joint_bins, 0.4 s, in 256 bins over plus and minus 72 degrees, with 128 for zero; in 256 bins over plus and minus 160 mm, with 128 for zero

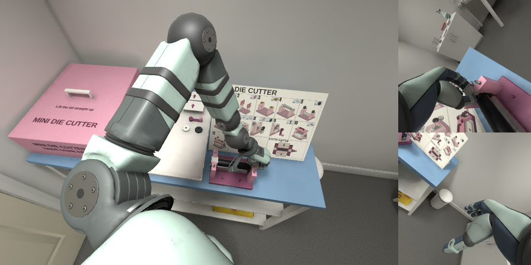R joints 139 105 58 119 71 1 -94, 389 -413 240, 2 -1 -100, 94 34 1, 81, tips 13 -10 103, 18 89 104, 4 90 105, -10 90 102. L joints 117 17 17 116 -9 20 -72, 460 98 117, 12 8 -99, -55 83 0, 21, tips 13 -23 104, 17 -56 105, 4 -56 105, -11 -50 102. Torso joints 841. Base. Head 43 55. Camera 106 47 743, 41 39 -82, 69 -73 0

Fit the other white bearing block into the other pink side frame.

128 128 128 128 128 128 128 255 128 128 128 128 128 128 128 128 128 128 128 128 125 131 127 120 125 113 130 19 127 127 128 128 128 128 128 128 128 128 128 128 128 128 128 128 128 128
